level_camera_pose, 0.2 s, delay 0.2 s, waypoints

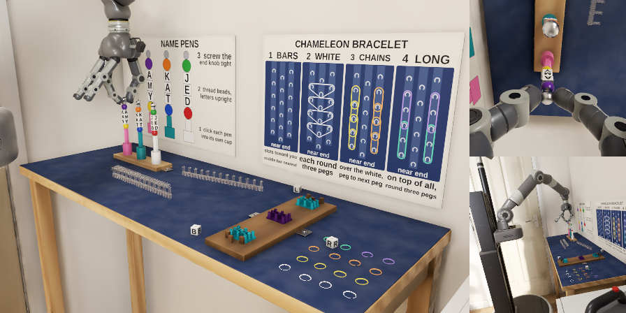R -318 151 1221, 0 100 0, -68 0 -73, 12, tips 0 -19 176, 30 124 158, 0 16 178, -30 122 160. Base. Camera 336, 0 26 97, 100 0 0
R420538555500600500432500427012t500500500i500500500m500500500r500500500 B500500500

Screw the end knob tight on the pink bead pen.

R420538555500600500404500474000t500510496i500488509m500485494r500489509 B500500499
